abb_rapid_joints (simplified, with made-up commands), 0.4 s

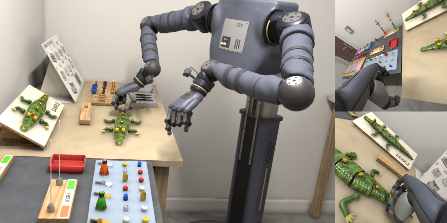R joints 37 77 -87 130 2 -70 109, 370 -344 28, 6 -3 -100, 89 -46 6, 1, tips 17 35 106, 18 58 108, 7 45 63, -10 43 56, -22 42 51. L joints 57 40 -87 130 22 -90 88, 419 100 103, 0 0 -100, -100 0 0, 34, tips 15 -13 124, 15 -80 125, 6 -43 74, -10 -41 66, -21 -39 60. Torso joints 794. Base. Camera 1177 1020 527, -58 -76 -29, -81 59 9
T_ROB_R: MoveAbsJ [36.6,76.6,-86.7,129.7,2.3,-70.3,109.2], v10, fine, tool0;
T_ROB_R: g_MoveTo 1.5;
T_ROB_R: Set_thumb [17.4,35.0,105.6];
T_ROB_R: Set_index [18.3,58.2,107.8];
T_ROB_R: Set_middle [6.7,44.8,62.7];
T_ROB_R: Set_ring [-9.9,42.8,56.0];
T_ROB_R: Set_little [-22.1,42.2,51.3];
T_ROB_L: MoveAbsJ [56.7,40.5,-87.3,130.1,21.5,-90.4,88.0], v10, fine, tool0;
T_ROB_L: g_MoveTo 34.0;
T_ROB_L: Set_thumb [15.3,-12.7,124.2];
T_ROB_L: Set_index [15.1,-80.2,125.5];
T_ROB_L: Set_middle [6.3,-43.2,73.9];
T_ROB_L: Set_ring [-9.8,-40.6,66.2];
T_ROB_L: Set_little [-21.1,-39.1,59.5];
Set_torso [794.4];
Set_base [0.0,0.0,0.0];

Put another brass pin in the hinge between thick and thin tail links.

T_ROB_R: MoveAbsJ [36.2,76.0,-87.0,128.7,2.0,-69.9,109.5], v20, fine, tool0;
T_ROB_R: g_MoveTo 0.0;
T_ROB_R: Set_thumb [22.5,64.4,83.7];
T_ROB_R: Set_index [26.4,28.6,82.3];
T_ROB_R: Set_middle [6.7,44.9,62.7];
T_ROB_R: Set_ring [-9.9,42.9,55.7];
T_ROB_R: Set_little [-21.7,41.8,51.7];
T_ROB_L: MoveAbsJ [56.8,40.3,-87.2,129.9,21.7,-90.5,87.9], v10, fine, tool0;
T_ROB_L: Set_thumb [15.0,-12.5,124.1];
T_ROB_L: Set_index [14.7,-80.4,125.4];
T_ROB_L: Set_middle [6.3,-43.7,73.4];
T_ROB_L: Set_ring [-9.9,-40.6,65.7];
T_ROB_L: Set_little [-21.5,-38.7,59.0];
